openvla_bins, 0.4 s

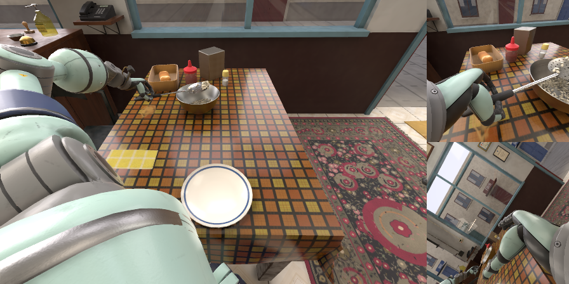R 379 96 297, -82 -45 35, 57 -61 56, 96, tips 15 -12 123, 21 106 124, 4 106 125, -13 107 122. L -277 -201 843, 51 62 60, 6 67 -74, 7, tips 18 -31 107, 18 -63 108, 6 -45 62, -10 -43 56. Camera 1258, -1 -72 -69

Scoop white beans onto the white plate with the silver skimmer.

128 128 128 128 128 128 255 128 128 128 128 128 128 128 128 128 128 128 128 124 115 116 127 113 144 0 128 128 128 128 128 128 128 128 128 128 128 128
